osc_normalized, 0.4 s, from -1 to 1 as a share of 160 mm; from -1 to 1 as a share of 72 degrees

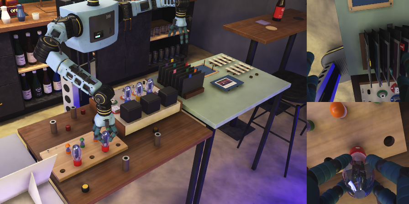R 516 -415 99, 0 0 -100, 56 83 0, 17, tips 20 -15 129, 19 18 130, -19 17 130, -19 -16 130. L 373 399 305, 0 0 -100, 93 -37 0, 112, tips 19 66 131, 19 -66 131, -19 -66 131, -19 66 131. Base. Camera 1233 -1155 952, -46 71 -54, 81 58 7

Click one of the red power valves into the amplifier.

[0.066, 0.148, 0.604, 0.006, 0.002, 0.018, 0.97, -0.004, -0.007, 0.015, 0.000, 0.000, 0.000, 0.000, 0.000, 0.006, 0.000, 0.001, 0.006, 0.000, 0.000, 0.000, 0.000, 0.000, 0.000, -1.00, 0.000, 0.000, 0.000, 0.000, 0.000, 0.000, 0.000, 0.000, 0.000, 0.000, 0.000, 0.000, 0.000, 0.000, 0.000]
